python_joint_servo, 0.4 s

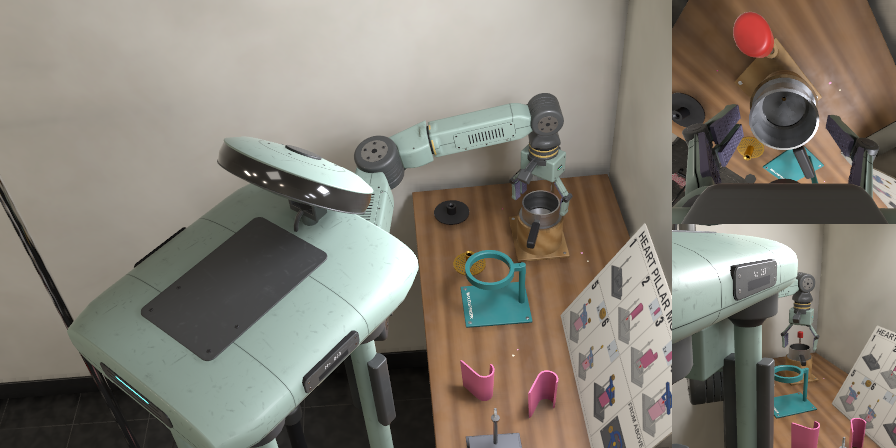R joints -38 102 82 85 79 99 132, 787 -54 131, 0 0 -100, 0 -100 0, 104. Torso joints 579. Base. Camera -512 -824 1499, 48 55 -68, 66 -74 -13
arm.servo_j([-0.660, 1.772, 1.431, 1.476, 1.380, 1.727, 2.298])
arm.gripper.move(0.104)
torso.move(0.579)
base.move(0.000, 0.000, 0.000)

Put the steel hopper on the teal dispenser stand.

arm.servo_j([-0.666, 1.747, 1.450, 1.494, 1.399, 1.701, 2.293])
arm.gripper.move(0.076)
